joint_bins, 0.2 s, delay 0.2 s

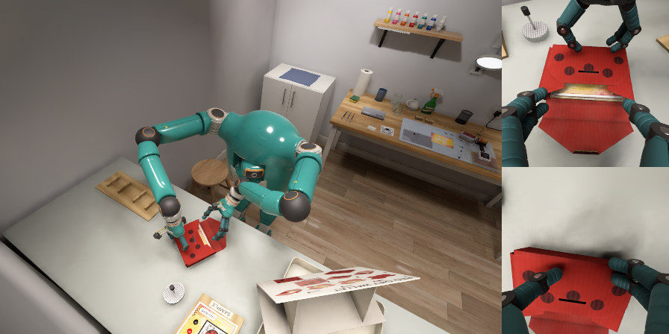R joints 111 48 -98 91 -81 66 -10, 525 -99 42, 2 3 -100, -29 -96 -3, 61, tips 0 -39 137, 12 37 138, -12 41 138. L joints 117 41 -106 135 -145 70 20, 412 -18 77, 58 -30 -76, -47 -88 -1, 103, tips 0 60 146, 12 -59 146, -12 -59 146. Torso joints 434. Base. Camera 857 366 981, -66 -32 -68, -50 86 7

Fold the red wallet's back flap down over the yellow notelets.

128 128 128 128 128 128 128 91 128 128 128 128 128 128 128 127 128 129 145 129 124 138 101 114 186 128 125 128 128 131 128 128 132 128 128 128 128 128
